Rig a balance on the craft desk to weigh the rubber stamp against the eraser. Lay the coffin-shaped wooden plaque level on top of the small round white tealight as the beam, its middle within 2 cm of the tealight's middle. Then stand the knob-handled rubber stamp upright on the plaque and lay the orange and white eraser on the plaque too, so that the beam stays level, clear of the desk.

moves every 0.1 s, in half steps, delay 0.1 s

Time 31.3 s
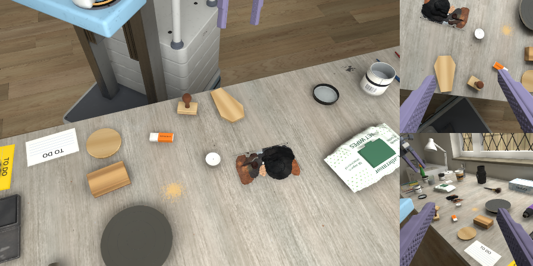C557 R355594375593510465464520409080e320527430 L517606384493590457420470449080e458513423

hold
L500526497499500496500
L501564494497500490500
L503604490494500482500
L503624488493500473500
L503624490493498470500
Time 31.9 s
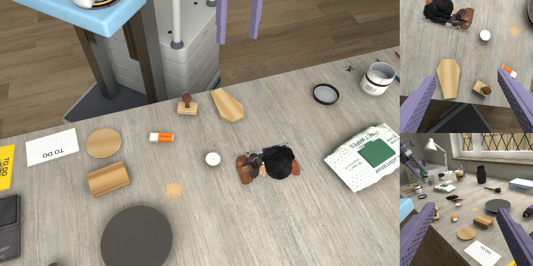C557 R355594375593510465464520409080e320527430 L517618383499589455418474450080e461514422

L503608493494498472500
L503590498495498476500
L503574498496500481500
L500568497497500482500
L502564496497500482500
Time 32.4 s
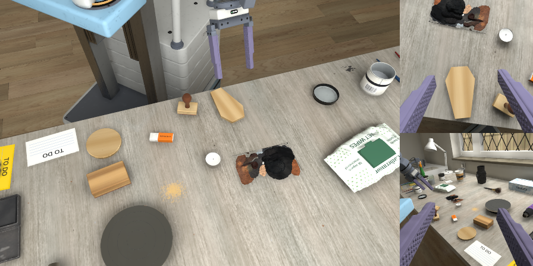C557 R355594375593510465464520409080e320527430 L518641381516585451414487450080e475521419

L502568496496500481500
L505574496496500481500
L505578496496500481500
L505580496497498482500
L504564499499498486500
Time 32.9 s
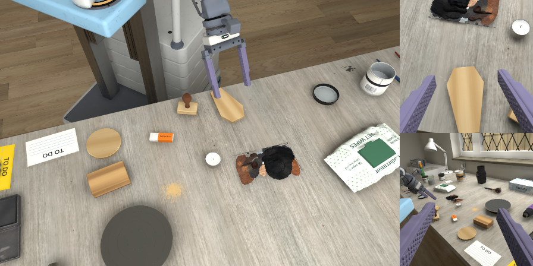C557 R355594375593510465464520409080e320527430 L518655380526581448413496450080e486529416

L503538500
hold
hold
hold
L502504499
L505522494
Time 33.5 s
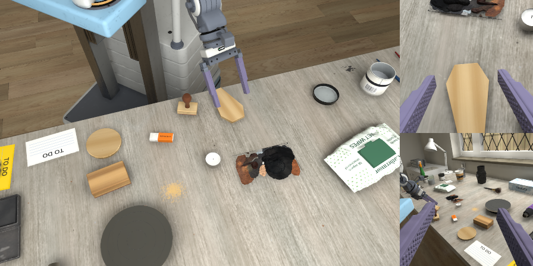C557 R355594375593510465464520409080e320527430 L518661380531580448414500449080e494537414

L511542487
L509552489
L504548492
L500538497
L502528499
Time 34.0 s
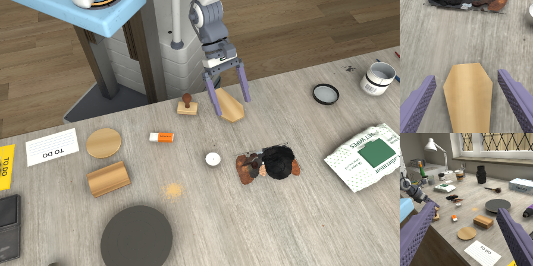C557 R355594375593510465464520409080e320527430 L520670378530580448414500449080e500546411

hold
L500508500
hold
hold
hold
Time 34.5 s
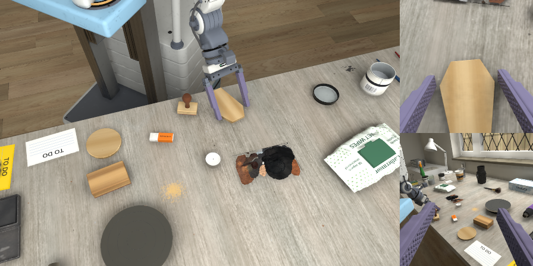C557 R355594375593510465464520409080e320527430 L520673378531580448414500449080e502548410

L500500500498502501460
L500500500498502501460
L501500502500500500460
L500500500500500500490
L500488500500500500490
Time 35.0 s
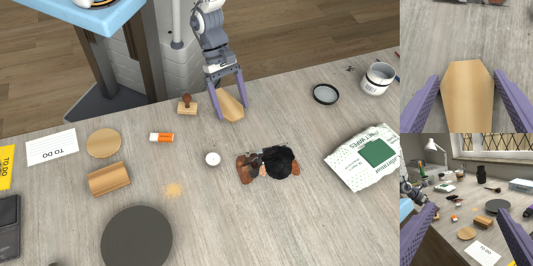C557 R355594375593510465464520409080e320527430 L520673378530580448413500450071e502548411

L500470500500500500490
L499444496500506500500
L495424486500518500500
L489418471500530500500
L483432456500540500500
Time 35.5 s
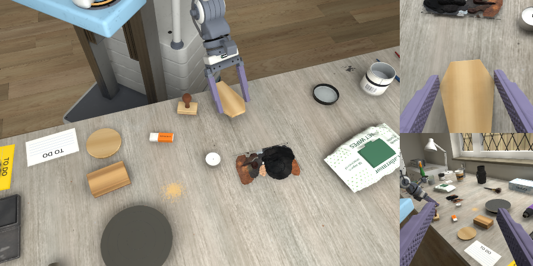C557 R355594375593510465464520409080e320527430 L519661376526580445410500457071e494538413

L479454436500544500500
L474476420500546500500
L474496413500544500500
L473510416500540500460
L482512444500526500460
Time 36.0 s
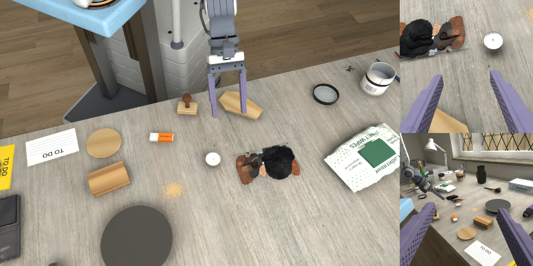C557 R355594375593510465464520409080e320527430 L514656360507580440401500488043e489535406

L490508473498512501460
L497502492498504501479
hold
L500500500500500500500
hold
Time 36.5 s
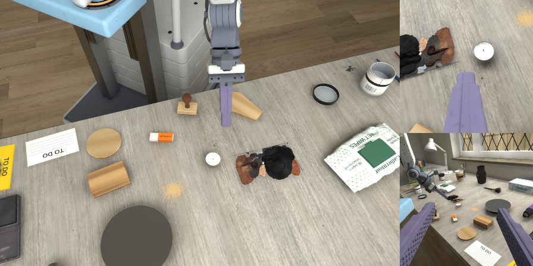C557 R355594375593510465464520409080e320527430 L513657356504580440400500494000e490537403

hold
L502502516513520491540
L503506535526542481540
L507506547538562470540
L509506550543572464540
L511506549547578459537
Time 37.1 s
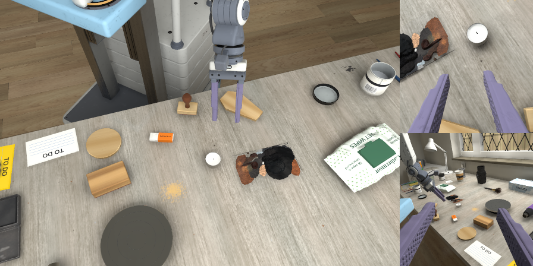C557 R355594375593510465464520409080e320527430 L513658363500589455404512525073e487534403

L512504548546580454500
L514502544542582452500
L513500542538582453500
L515500538535584453500
L514500537533586454500
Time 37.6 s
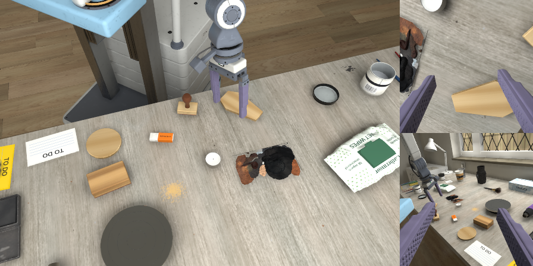C557 R355594375593510465464520409080e320527430 L516659372513597481444523579080e481530400

L513500535534584458500
L511500536536582461500
L510502537536580464500
L511502536537582466500
L513504535530580466500
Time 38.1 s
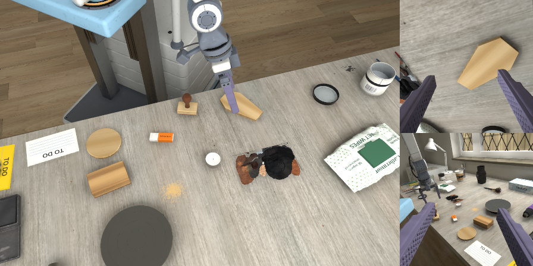C557 R355594375593510465464520409080e320527430 L519659380533594491507507600080e479529398

L513504532519576469500
L511506529506568474500
L508508524496562481500
L502512520488548487500
L500514517485536493500
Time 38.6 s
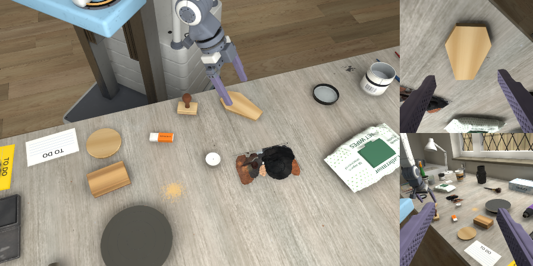C557 R355594375593510465464520409080e320527430 L522660386543587476554496584080e486532405

L500510510488522497500
hold
hold
hold
hold
L496524505
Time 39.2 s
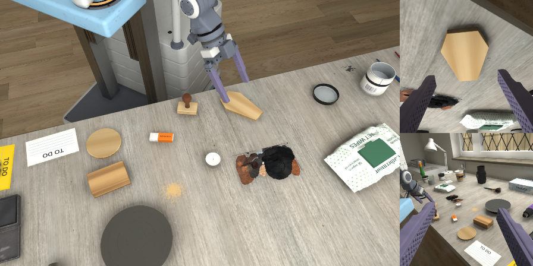C557 R355594375593510465464520409080e320527430 L522662387542585468561500579080e490534409

L493544507
L495554506
L497548502
L498538501
L498528501
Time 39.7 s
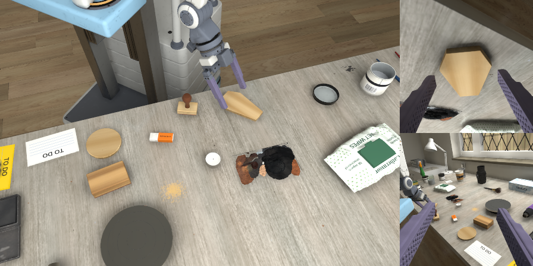C557 R355594375593510465464520409080e320527430 L521671388542585468561500579080e497543408

L500516500
hold
L500502500
hold
hold
L500500500500500500460
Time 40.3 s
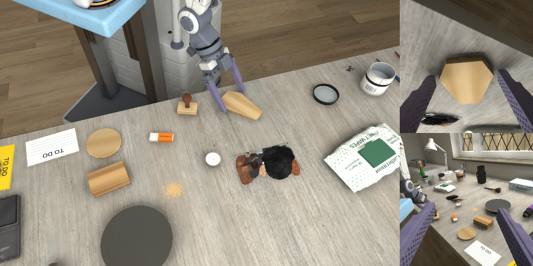C557 R355594375593510465464520409080e320527430 L521673388542585468561500579080e499546407

L500500500500500500460
L500500500500500500460
L500500500500500500490
L500490500500500500490
L500472500500500500490
L499444498500502500500
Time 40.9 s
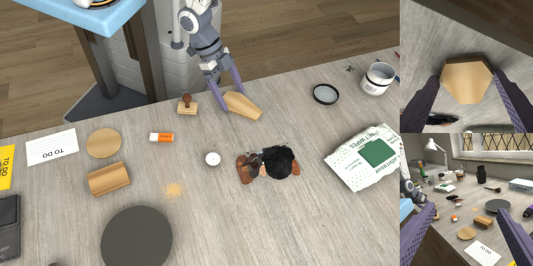C557 R355594375593510465464520409080e320527430 L521672388542585468561500579070e498544407

L499418496500508500500
L496404488500518500500
L494408482498530501500
L491422474500538500500
L491440470500540500500
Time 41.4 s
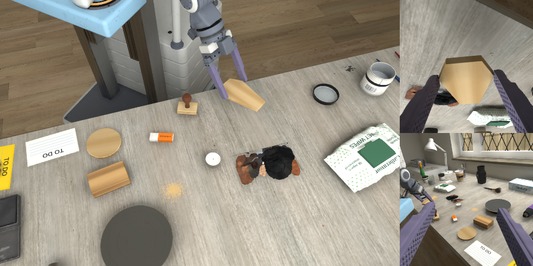C557 R355594375593510465464520409080e320527430 L520655386538585463570500571070e483527413

L489452464500540500500
L487462458500540500500
L486468451500542500500
L485474445500544500500
L483480439500544500500
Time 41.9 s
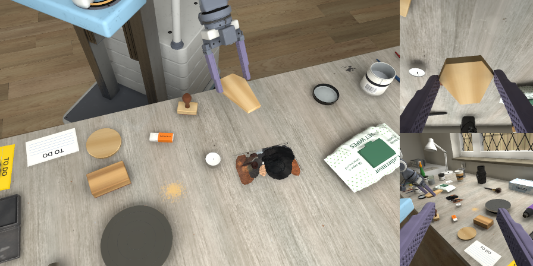C557 R355594375593510465464520409080e320527430 L517646377525585453588500547070e477523414

L482486434500544500500
L478492429500544500500
L478500425500546500500
L477506420500546500500
L476512416498546501500
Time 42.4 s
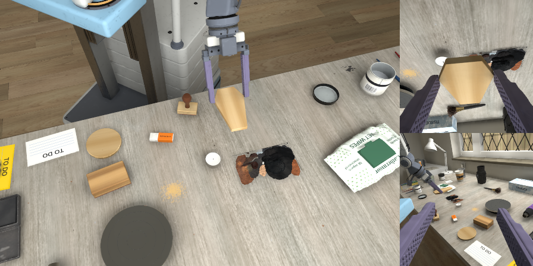C557 R355594375593510465464520409080e320527430 L513644362509585448599500516070e477525408

L475518417498542501500
L478524425500536500500
L483522443500528500500
L491514467
hold
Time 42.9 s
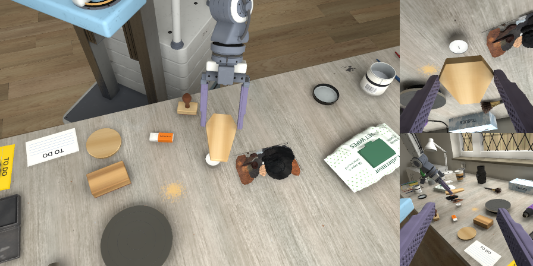C557 R355594375593510465464520409080e320527430 L509648347494585448599500488070e481531399

hold
hold
L493532500
L486562501
L483582500
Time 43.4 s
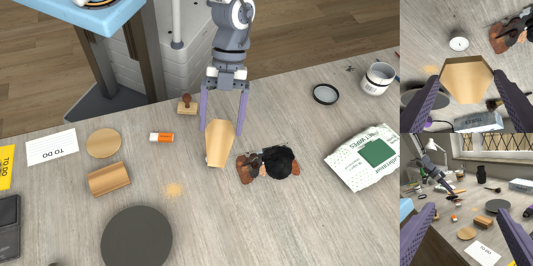C557 R355594375593510465464520409080e320527430 L508651346493585448599500487070e483533397

L490580500499500498500
L496568501
L498556501
L500540500
L500530500
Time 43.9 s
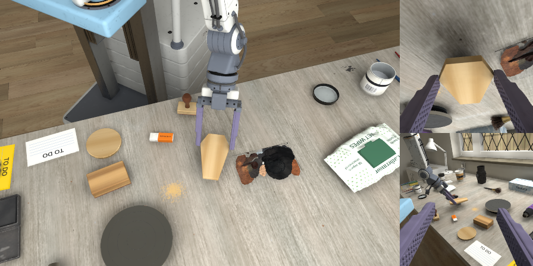C557 R355594375593510465464520409080e320527430 L506666346493585447599500487070e490543392

hold
hold
hold
hold
L500502500500500500510
hold
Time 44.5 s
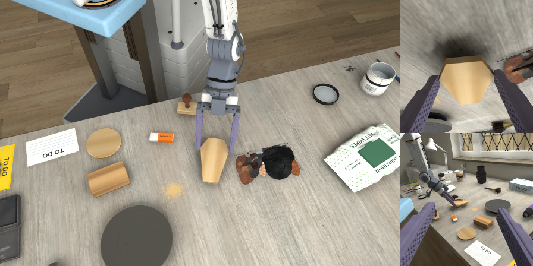C557 R355594375593510465464520409080e320527430 L506669346493585447599500487070e491545391

hold
hold
L500490500
L500476500499500498500
L501456502501502492500
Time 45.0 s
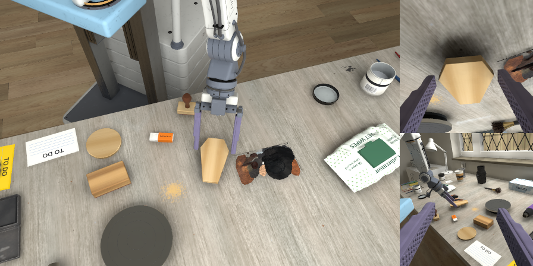C557 R355594375593510465464520409080e320527430 L506668345493585447599499487080e491545391

L501436504504506482500
L498426514515514469500
L492426526528522457500
L485438541542530449500
L476454552551534448500
